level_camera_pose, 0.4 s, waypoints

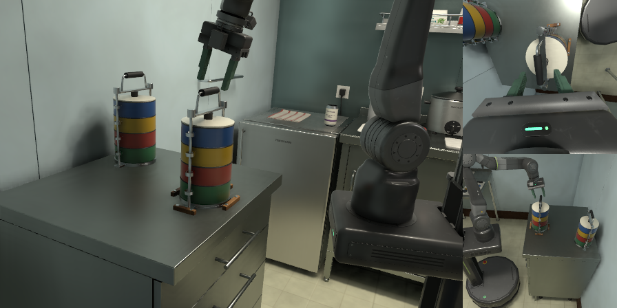R -37 98 906, -25 96 11, 86 27 -43, 57. Base. Camera 404, 2 29 96, 100 -6 0
R491524477475596511586527457057 B500500500

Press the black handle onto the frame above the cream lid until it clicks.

R503509471476596511586527457077
